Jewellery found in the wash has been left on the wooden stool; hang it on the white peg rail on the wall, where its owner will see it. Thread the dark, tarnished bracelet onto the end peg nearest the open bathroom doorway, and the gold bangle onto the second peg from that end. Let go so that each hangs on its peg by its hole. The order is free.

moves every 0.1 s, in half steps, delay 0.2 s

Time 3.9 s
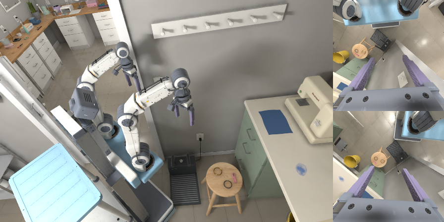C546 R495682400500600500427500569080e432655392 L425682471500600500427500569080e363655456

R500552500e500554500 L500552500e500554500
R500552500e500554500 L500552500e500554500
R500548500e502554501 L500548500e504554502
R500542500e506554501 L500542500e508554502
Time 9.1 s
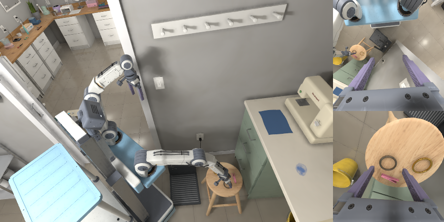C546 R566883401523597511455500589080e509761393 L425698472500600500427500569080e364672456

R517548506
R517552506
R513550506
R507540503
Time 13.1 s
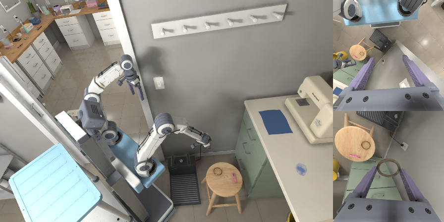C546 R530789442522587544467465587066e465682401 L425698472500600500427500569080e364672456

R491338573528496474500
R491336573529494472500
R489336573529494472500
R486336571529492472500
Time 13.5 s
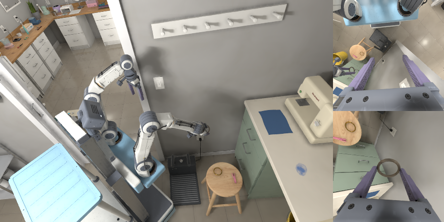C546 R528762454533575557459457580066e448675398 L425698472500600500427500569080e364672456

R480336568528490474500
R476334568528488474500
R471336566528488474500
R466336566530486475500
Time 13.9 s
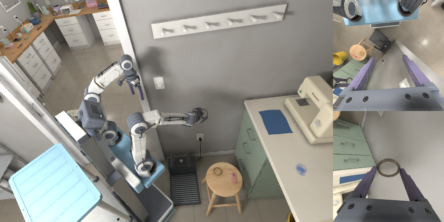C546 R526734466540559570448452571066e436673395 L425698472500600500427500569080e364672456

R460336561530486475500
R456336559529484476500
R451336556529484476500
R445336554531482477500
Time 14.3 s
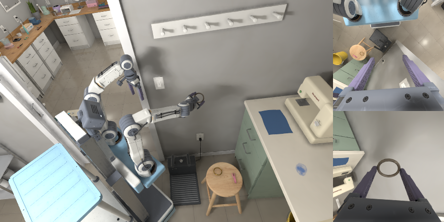C546 R519707476542540581435450558066e428672392 L425698472500600500427500569080e364672456

R440338551530482479500
R435338548530480479500
R430340544530480479500
R426340542530480479500
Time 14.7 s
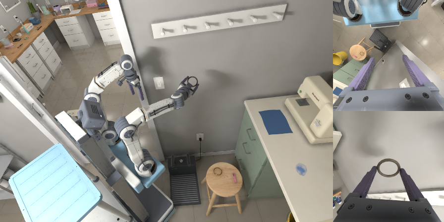C546 R510680485537521591424450542066e424672390 L425698472500600500427500569080e364672456

R420340537530478479500
R417342533530478479500
R414344527530476479500
R411348524529476481500
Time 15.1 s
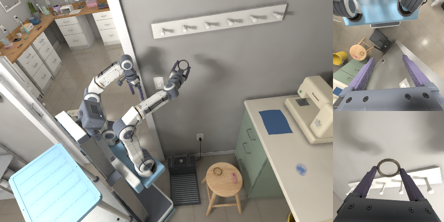C546 R497654492527501596414455524066e423672389 L425698472500600500427500569080e364672456

R416360517528478483500
R423376512525480485500
R437402507521482488500
R449424504516486490500
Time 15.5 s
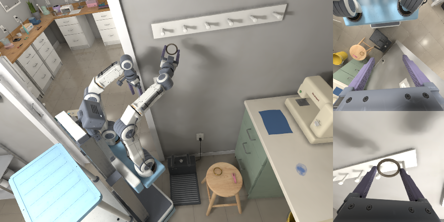C546 R483630495514484598408461506066e424672390 L425698472500600500427500569080e364672456

R468454502512492494500
R485476499506496496500
hold
hold
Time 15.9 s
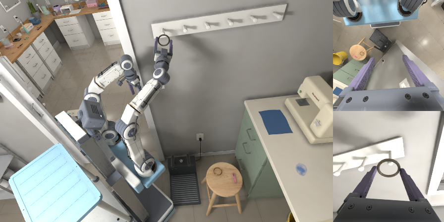C546 R477620496507476597406465498066e426672391 L425698472500600500427500569080e364672456

R500500500
hold
R500500509
R498498523
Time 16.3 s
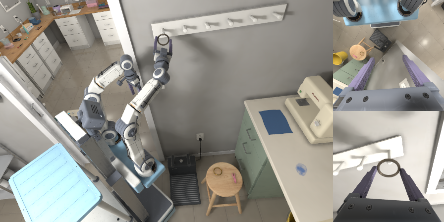C546 R477620495506476597406466498066e426672391 L425698472500600500427500569080e364672456

R498496541
R497494556
R498496568
R498500572
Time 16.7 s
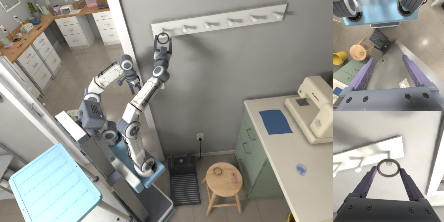C546 R476619501507476597406466498066e429672394 L425698472500600500427500569080e364672456

R497510572
R497520565
R497524556
R500522542
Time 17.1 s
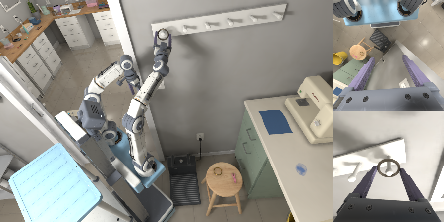C546 R476620513506476597406466498066e434673401 L425698472500600500427500569080e364672456

R498516528
hold
R497504505500500500514
R499502502
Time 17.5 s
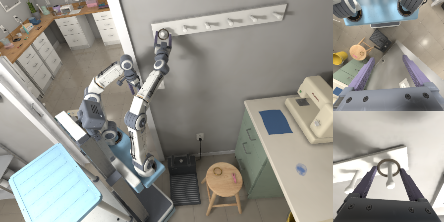C546 R476623519507476597406466498066e435673403 L425698472500600500427500569080e364672456

hold
hold
hold
hold
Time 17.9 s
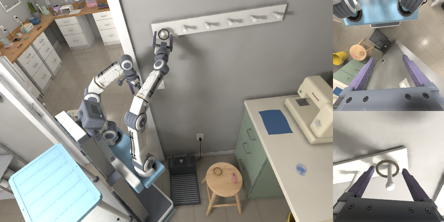C546 R476624519507476597406466498080e435673403 L425698472500600500427500569080e364672456

R498506481
R498514459497498501500
R499526424
R507542403495502502500
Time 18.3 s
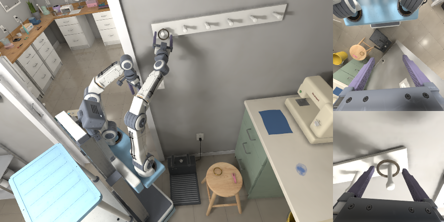C546 R475625516506476597406465498080e434673401 L425698472500600500427500569080e364672456

R529572403489510504500
R552600416485516504500
R572630439480520506500
R581646457474522508500
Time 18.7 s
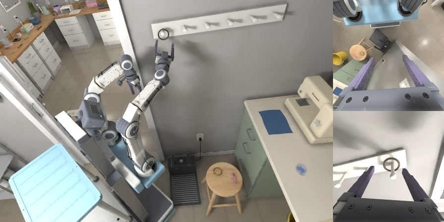C546 R479635501510481598407464503080e425672389 L425698472500600500427500569080e364672456

R582654468471522508500
R581658475471522508500
R577660473471522508500
R574660471471520510500
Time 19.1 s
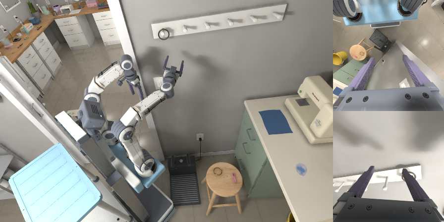C546 R493659495523496597410462520080e421672387 L425698472500600500427500569080e364672456

R569662467471518510500
R567662463470518512500
R563664462470516512500
R558664459469516514500
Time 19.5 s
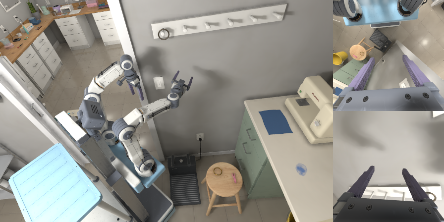C546 R505686489533513593415461535080e423672389 L425698472500600500427500569080e364672456

R552666456469514514500
R549666455469512514500
R543668452471510515500
R540668450470510517500
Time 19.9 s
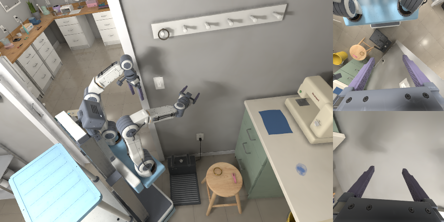C546 R514714482539531587421462549080e428672392 L425698472500600500427500569080e364672456

R532668447470508517500
R529666445469508518500
R524666445469506518500
R521666443471504519500
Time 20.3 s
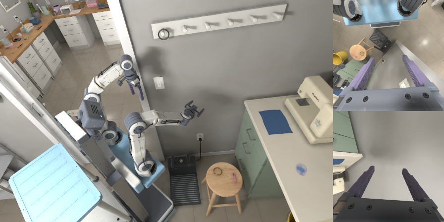C546 R520742474539549578427465559080e438673397 L425698472500600500427500569080e364672456

R515668441471502519500
R512668439471500519500
R509666440473500520500
R507666439473498520500
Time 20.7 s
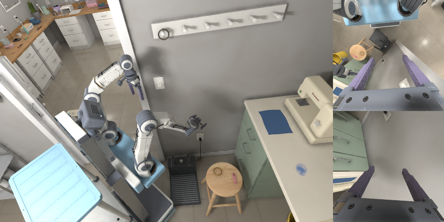C546 R523770464534565568432467566080e452677402 L425698472500600500427500569080e364672456

R507666439473496518500
R507664439474494516500
R508664442475494515500
R510662443478492514500
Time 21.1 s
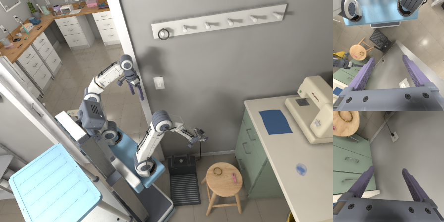C546 R525797454525578557434470569080e471686406 L425698472500600500427500569080e364672456

R516662443480490510500
R522662444480488508500
R531662446482488505500
R536660448482486500500
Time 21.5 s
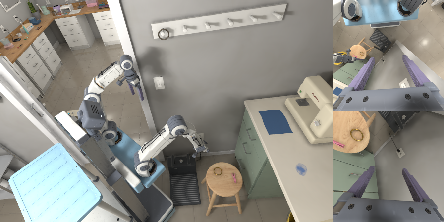C546 R527825445516586549432474569080e489702407 L425698472500600500427500569080e364672456

R544656450485486495500
R552654452485484490500
R563652453486484487500
R568648455488484483500
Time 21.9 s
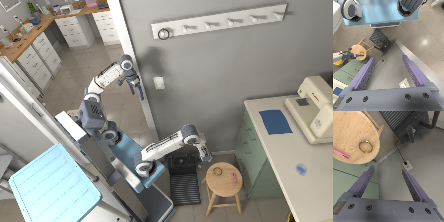C546 R534851436513590542426481565080e502724406 L425698472500600500427500569080e364672456

R573634460489484481500
R570618465490486480500
R561590474492488480500
R547566481494492484500
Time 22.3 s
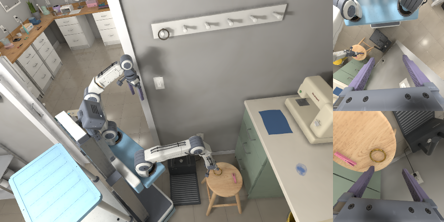C546 R545875430518591537419492558080e508748402 L425698472500600500427500569080e364672456

R532536489496496489500
hold
hold
hold
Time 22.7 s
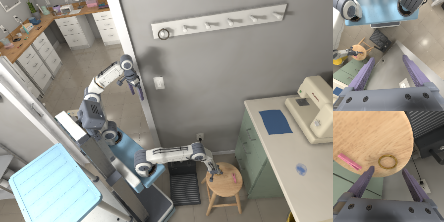C546 R551883427523591536417499555080e509758401 L425698472500600500427500569080e364672456

hold
R504508506
R507518512
R511534519
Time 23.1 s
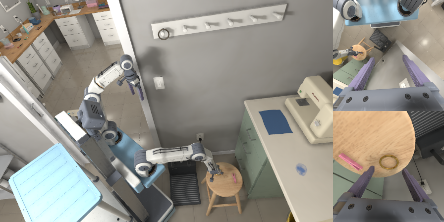C546 R552884427523591535417500555080e509758401 L425698471500600500427500569080e364672456

R514542522
R513548519
R510546516
R506538510
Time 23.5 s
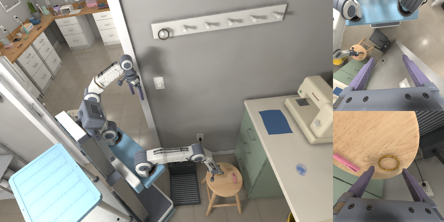C546 R554890430523591535416500555080e508766403 L425698472500600500427500569080e364672456

R504528506
R503516504
hold
hold
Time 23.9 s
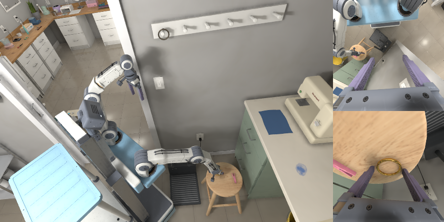C546 R554895432523591535417500555080e507772404 L425698472500600500427500569080e364672456

R500504500500500500460
R498504499500500500460
R498504499500500500460
R497504501500500500490
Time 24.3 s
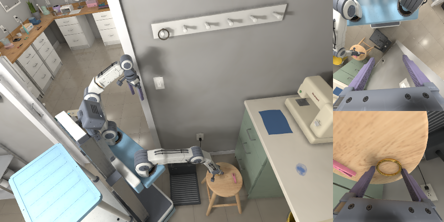C546 R555895432523591535417500555073e507772404 L425698472500600500427500569080e364672456

R497504501500500500490
R497504501500500500490
hold
hold
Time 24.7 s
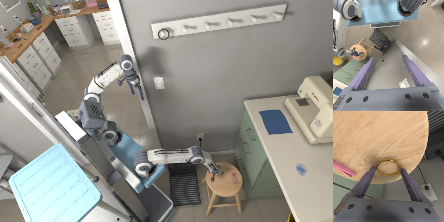C546 R555895432523591535417500555073e507772404 L425698472500600500427500569080e364672456

hold
R498504499
hold
hold
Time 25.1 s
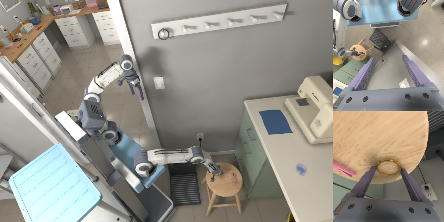C546 R555895432524591535417500555073e507772404 L425698471500600500427500569080e364672456

R496482500
R496458500499500502500
R493416505501502503500
R486384511504504506500
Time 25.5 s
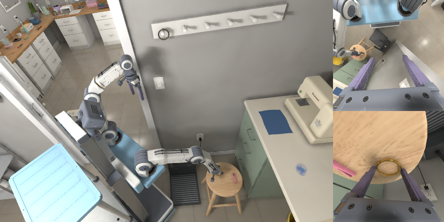C546 R554893432523591535417500555073e507769404 L425698472500600500427500569080e364672456

R474358525509510509500
R463344535514514513500
R460338547517518515500
R459334553518518513500
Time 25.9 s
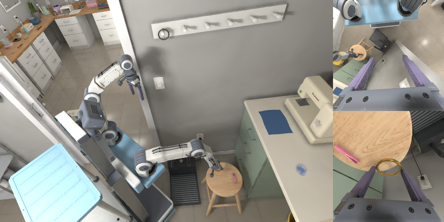C546 R551872435522590538420495559073e508747406 L425698472500600500427500569080e364672456

R466334557520518510500
R474332559522518506500
R482332560523518502500
R488332561525516499500
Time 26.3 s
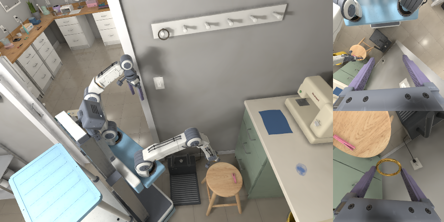C546 R546844444521587545427484566073e501723408 L425698471500600500427500569080e364672456

R493332561526516497500
R497330561527514495500
R500330560526512492500
R502330561528510489500
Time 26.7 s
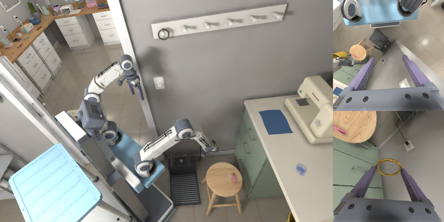C546 R544816454527579554433475570073e489703409 L425698472500600500427500569080e364672456

R503330559528508487500
R504328560530508488500
R503326559531506486500
R501326558531504486500
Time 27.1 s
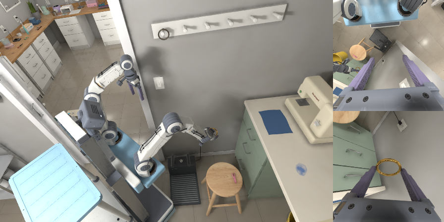C546 R545788464535568564435468569073e475690408 L425698472500600500427500569080e364672456

R500324555530502483500
R496324554530500483500
R493324552532500484500
R488324552532498484500
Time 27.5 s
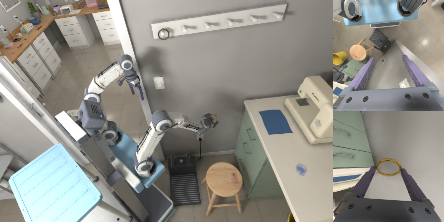C546 R545759474542553574434462564073e463682405 L425698472500600500427500569080e364672456

R485324550532496484500
R481324549532496484500
R476322546532494484500
R472322544534492485500
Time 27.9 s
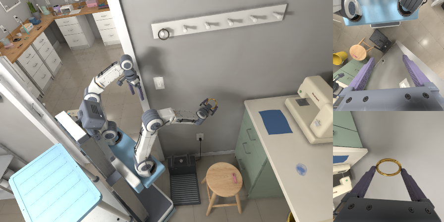C546 R543729482545535583429457556073e453677403 L425698472500600500427500569080e364672456

R467322540531490486500
R464324538531490486500
R458324535531488486500
R455324534534488485500
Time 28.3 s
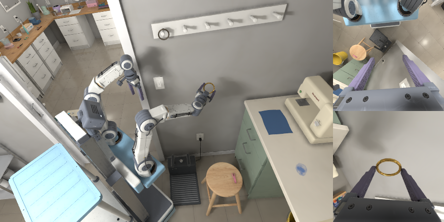C546 R537700489543515589423454545073e446675401 L425698472500600500427500569080e364672456

R449324531532486484500
R445324527532484484500
R442326523532482484500
R437328521532482484500
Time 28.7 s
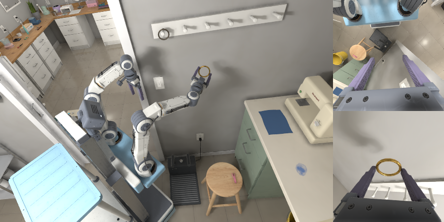C546 R530671494536495593416454530073e442674400 L425698472500600500427500569080e364672456

R434330517532482484500
R430332513530480483500
R429344508528480483500
R434360504526482484500
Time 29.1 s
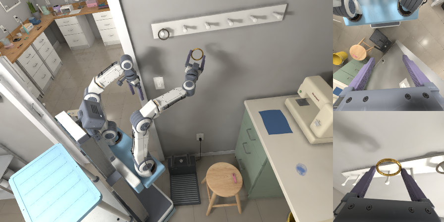C546 R519642498525476594410458513073e442674401 L425698472500600500427500569080e364672456

R444388502521484488500
R458418500516488490500
R476452499
hold
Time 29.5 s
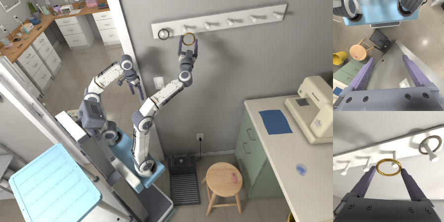C546 R509622498513463592407464499073e444675403 L425698472500600500427500569080e364672456

hold
hold
hold
R500498513
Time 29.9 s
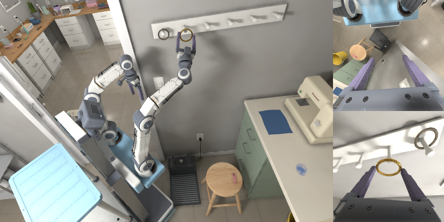C546 R508619498512461591406466497073e445675403 L425698472500600500427500569080e364672456

R500496529
R499496548
R500498560
R499504566
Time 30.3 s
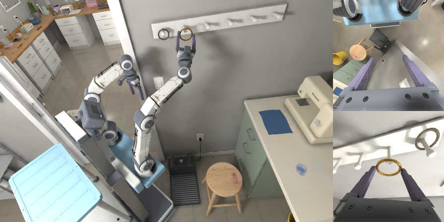C546 R508618502512461591406466498073e446676406 L425698472500600500427500569080e364672456

R499510566
R497520561
R498526555
R499526544
